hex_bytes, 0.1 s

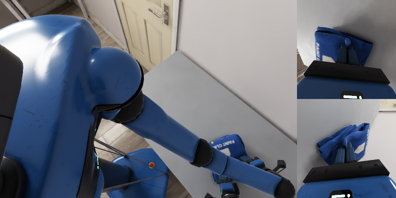R 263 917 43, 2 59 81, -21 -79 58, 8. L 384 915 91, -12 85 52, 30 53 -80, 10. Base. Camera 985, -8 90 44, 100 9 0

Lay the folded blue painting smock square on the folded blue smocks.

7FC7E37F57E580080CEFB8008167FB815800800F1B800800800
